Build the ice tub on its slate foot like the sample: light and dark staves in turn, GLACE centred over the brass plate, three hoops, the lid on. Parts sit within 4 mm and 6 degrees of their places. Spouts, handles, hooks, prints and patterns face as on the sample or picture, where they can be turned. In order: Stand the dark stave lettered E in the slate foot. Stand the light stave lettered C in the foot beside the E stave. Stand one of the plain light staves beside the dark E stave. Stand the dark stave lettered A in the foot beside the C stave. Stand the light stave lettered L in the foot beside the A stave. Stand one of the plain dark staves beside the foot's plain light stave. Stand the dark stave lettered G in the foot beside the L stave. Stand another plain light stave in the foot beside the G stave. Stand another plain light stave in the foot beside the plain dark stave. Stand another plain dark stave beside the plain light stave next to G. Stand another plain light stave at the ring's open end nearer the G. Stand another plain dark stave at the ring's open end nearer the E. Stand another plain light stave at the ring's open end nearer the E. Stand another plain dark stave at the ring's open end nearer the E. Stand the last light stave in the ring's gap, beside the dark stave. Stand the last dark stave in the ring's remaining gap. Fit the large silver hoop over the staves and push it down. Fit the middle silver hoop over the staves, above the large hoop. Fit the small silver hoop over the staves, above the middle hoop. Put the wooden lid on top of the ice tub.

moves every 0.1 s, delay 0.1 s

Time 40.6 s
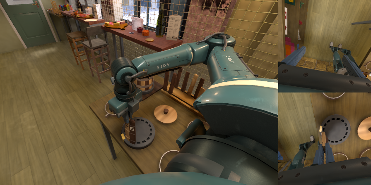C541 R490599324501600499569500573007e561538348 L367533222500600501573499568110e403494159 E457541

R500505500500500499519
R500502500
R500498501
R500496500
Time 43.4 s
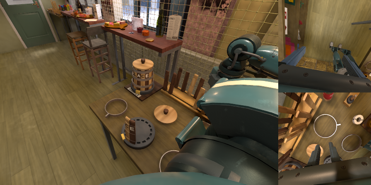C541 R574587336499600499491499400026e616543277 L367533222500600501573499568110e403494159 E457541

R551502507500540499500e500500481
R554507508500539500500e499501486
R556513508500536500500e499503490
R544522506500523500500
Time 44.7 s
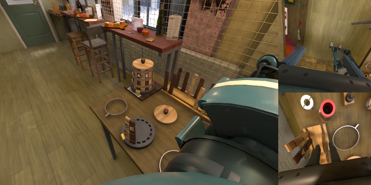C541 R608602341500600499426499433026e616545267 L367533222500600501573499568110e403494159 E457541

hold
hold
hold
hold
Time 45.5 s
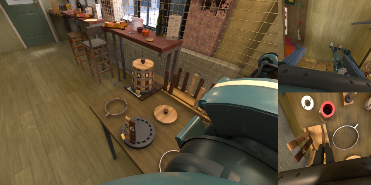C541 R608599341500600499426499433007e616545267 L367533222500600501573499568110e403494159 E457541

R485465486500488500500
R478476481500479500500
R475491481500473500500e498505487
R472499483500468500500e497523493
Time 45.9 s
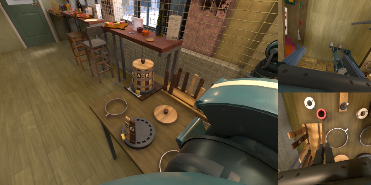C541 R601588335500600500443500418007e616542263 L367533222500600501573499568110e403494159 E457541

R469500488500465500500e499515497
R467501492500462500500e501492501
R467501494500460500500e501488506
R468501497500460500500e501496513
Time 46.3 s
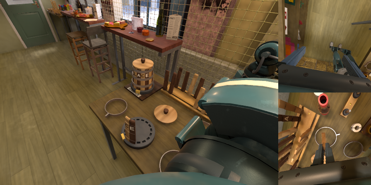C541 R587587330500600500493500400007e615545261 L367532222500600501573499568110e403494159 E457541

R469501499500460500500e501501518
R470501500500460500500e501501520
R470500501500460500500e502500520
R470501501500461500500e500499525
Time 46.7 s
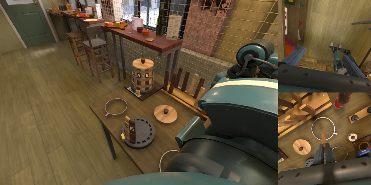C541 R574588329500600500550500414007e616544267 L367533222500600501573499568110e403494159 E457541

R470501502500460500500e501499525
R471501502500461500500e500499526
R471500502500461500500e499499528
R470500502500460500500e496499533
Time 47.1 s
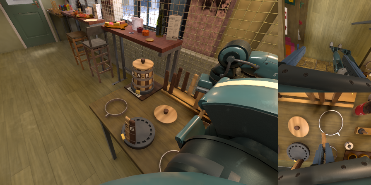C541 R561588330500600500590500457007e616544278 L367533222500600501573499568110e403494159 E457541

R470501502500461500500e495499533
R469501502500460500500e493497535
R469500501500460500500e492496535
R468501501500460500500e489496537
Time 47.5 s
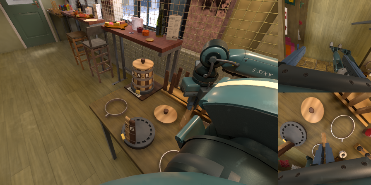C541 R548589331500600500599500515007e614543293 L367533222500600501573499568110e403494159 E457541

R467500501500461500500e484496540
R466500501500460500500e481495541
R466501501500461500500e478495540
R464501500500461500500
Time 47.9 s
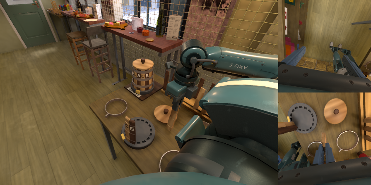C541 R534589331500600500574500567007e607541310 L367533222500600501573499568110e403494159 E457541

R461501499500460500500
R458502496500460500500
R455504493500461500500
R457507487500467500500
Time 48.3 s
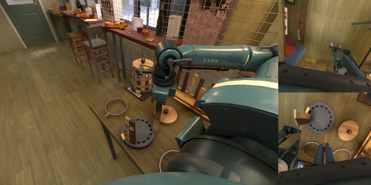C541 R517590330501600500524500597007e594538328 L367533222500600501573499568110e403494159 E457541

R463510481499480500500
R471510479499492500500
R480508482500498501500
R488506488e484498508
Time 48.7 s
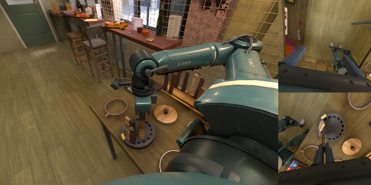C541 R502594322501600499497501600007e576537342 L367533222500600501573499568110e403494159 E457541

R495503494
hold
hold
hold
R500502500
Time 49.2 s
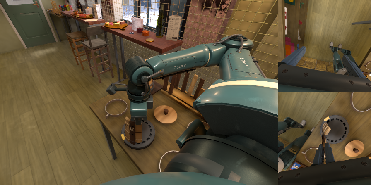C541 R500596320500600499498501600007e571538344 L367534222500600501573499568110e403494158 E457541

R499504500
R500505499
R500506500
R500507500
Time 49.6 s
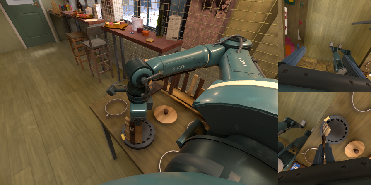C541 R500597320500600499498501600007e571538344 L367534222500600501573499568110e403494158 E457541

R500507500
R500504500
hold
hold
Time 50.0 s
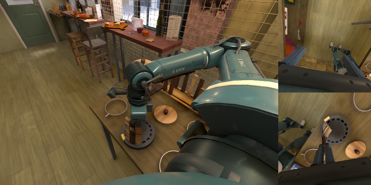C541 R500599320501600500498501600007e571539344 L367534222500600501573499568110e403494158 E457541

R500506500
R500510500
R500509500
R500505501500500500519
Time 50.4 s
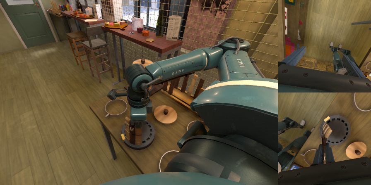C541 R500601320501600500498500600007e571540344 L367534222500600501573499568110e403494158 E457541

R500502501
R500498501
hold
hold
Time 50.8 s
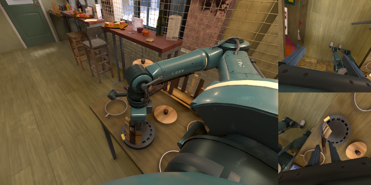C541 R500601320501600500498500600026e571540344 L367534222500600501573499568110e403494158 E457541

hold
hold
R500487500
R504474501
R520468506500502500500
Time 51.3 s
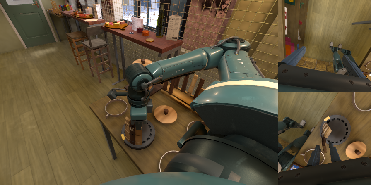C541 R500599320501600500498500600026e571539344 L367534222500600501573499568110e403494158 E457541

R539470512500505500500
R554480517500508500500
R560491519500510499500e562510445
R563497520500512499500e555515437
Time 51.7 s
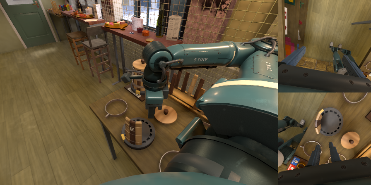C541 R514587325500600500504500600026e589537333 L367534222500600501573499568110e403494158 E457541

R563500520500513499500e545517435
R562501520500513499500
R563502520500514499500
R563502520500514499500e519499446
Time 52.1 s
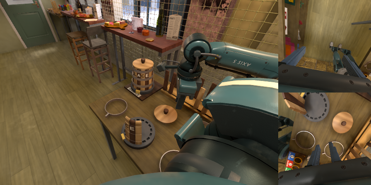C541 R541585333500600499523501597026e609543305 L367533222500600501573499568110e403494159 E457541

R562501521500514499500e513494455
R563501521500515499500e507495465
R563501521500515500500e504499473
R563501521500514499500e503500480
